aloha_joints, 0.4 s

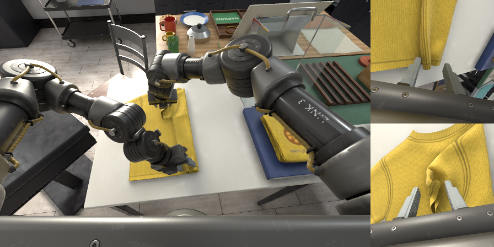R joints 86 -15 -115 57 -56 -11 -22, 619 99 33, 38 11 -92, 14 -99 -6, 50. L joints 78 20 -111 129 -41 -34 6, 331 -3 43, 5 -55 -84, 9 -83 55, 44. Torso joints 735. Base. Head 0 56. Camera 121 0 618, 56 0 -83, 0 -100 0
[1.354, 0.353, -1.932, 2.259, -0.711, -0.590, 0.101, 0.40, 1.500, -0.266, -2.002, 1.000, -0.970, -0.189, -0.389, 0.45, 0.735, 0.000, 0.000, 0.000, -0.002, 0.977]

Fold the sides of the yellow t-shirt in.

[1.543, 0.169, -2.023, 2.268, -0.964, -0.453, 0.486, 0.40, 1.481, -0.221, -1.971, 1.068, -0.826, -0.222, -0.427, 0.42, 0.733, 0.000, 0.000, 0.000, -0.004, 0.976]
